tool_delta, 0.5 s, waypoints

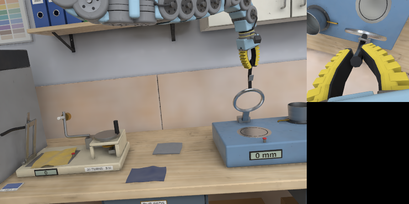R 425 116 1094, 18 97 17, -91 23 -34, 13. Base. Camera 517, -2 21 98, 99 11 0

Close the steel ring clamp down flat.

R533519515507499502496 B500500500
